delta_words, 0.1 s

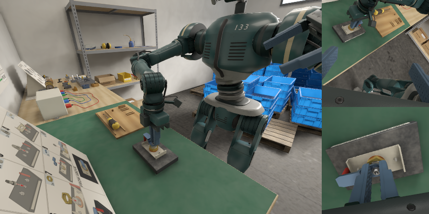R -32 323 422, -2 100 2, 55 2 -83, 13. L 269 38 355, -74 55 38, 22 -34 91, 110. Base. Camera 388, -1 42 91, 100 3 0

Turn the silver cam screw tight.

R left 1 ccw 8 L right 0 B500500500
